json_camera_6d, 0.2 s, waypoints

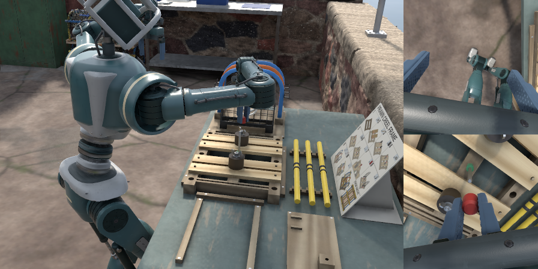R 157 -59 1578, -1 90 43, 82 -24 53, 21. L -218 -349 1814, -1 91 42, 79 27 -54, 110. Base. Camera 826, 2 -90 -43
{"right": {"position": [0.157, -0.059, 1.578], "rotation": [-0.577, -0.355, 0.735, 0.817, -0.236, 0.527], "gripper": 0.021}, "left": {"position": [-0.218, -0.349, 1.814], "rotation": [0.607, -0.329, 0.724, 0.795, 0.267, -0.545], "gripper": 0.110}, "base": [0.000, 0.000, 0.000]}

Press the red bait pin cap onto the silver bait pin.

{"right": {"position": [0.150, -0.058, 1.591], "rotation": [-0.575, -0.363, 0.733, 0.818, -0.235, 0.525], "gripper": 0.000}, "left": {"position": [-0.218, -0.348, 1.815], "rotation": [0.613, -0.327, 0.719, 0.790, 0.270, -0.551], "gripper": 0.110}, "base": [0.000, 0.000, 0.000]}
